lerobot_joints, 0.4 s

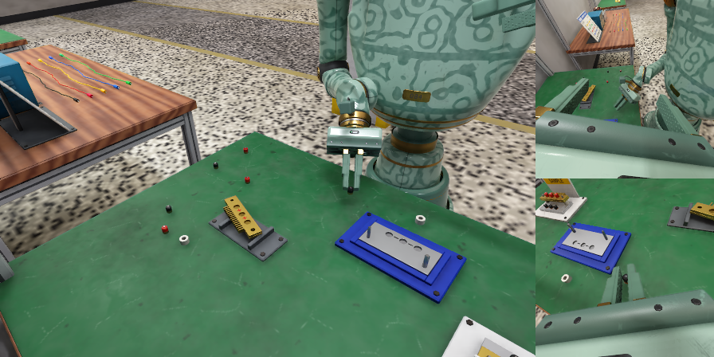R joints -12 6 -30 123 -3 -58 -148, 396 -68 54, 78 23 -58, 29 -96 0, 11. L joints 55 49 -33 117 -81 89 -91, 376 107 375, -22 -89 -40, -88 35 -30, 110. Torso joints 341. Camera 977 81 489, -70 -42 -58, -48 88 -6
{"right_j1.pos": -12.3, "right_j2.pos": 5.9, "right_j3.pos": -30.2, "right_j4.pos": 122.5, "right_j5.pos": -2.6, "right_j6.pos": -58.3, "right_j7.pos": -148.2, "right_grip.pos": 10, "left_j1.pos": 55.3, "left_j2.pos": 49.4, "left_j3.pos": -33.0, "left_j4.pos": 117.1, "left_j5.pos": -81.1, "left_j6.pos": 88.8, "left_j7.pos": -91.0, "left_grip.pos": 100, "t1.pos": 340.7}

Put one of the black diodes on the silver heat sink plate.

{"right_j1.pos": 6.4, "right_j2.pos": 4.1, "right_j3.pos": -40.5, "right_j4.pos": 107.7, "right_j5.pos": 6.3, "right_j6.pos": -60.1, "right_j7.pos": -148.3, "right_grip.pos": 0, "left_j1.pos": 55.3, "left_j2.pos": 49.4, "left_j3.pos": -33.0, "left_j4.pos": 117.1, "left_j5.pos": -81.0, "left_j6.pos": 88.8, "left_j7.pos": -91.1, "left_grip.pos": 100, "t1.pos": 340.8}
